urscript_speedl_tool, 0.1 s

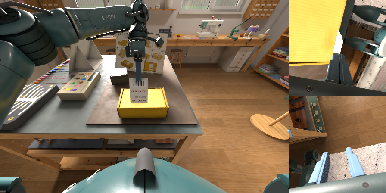R 438 252 130, 1 96 28, 100 0 -1, 33. L -25 204 339, 0 91 -41, 3 -41 -91, 0. Base. Head 0 42. Camera 409, 0 67 74, 100 0 0

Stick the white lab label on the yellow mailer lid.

speedl(in_tool([0.000, 0.000, 0.000, 0.00, 0.00, 0.00]), a=5) # right
rq_move(178) # right
speedl(in_tool([0.006, -0.008, 0.011, 0.00, 0.00, 0.00]), a=5) # left
rq_move(255) # left
set_base([0.000, 0.000, 0.00])
set_head([0.00, 0.00])
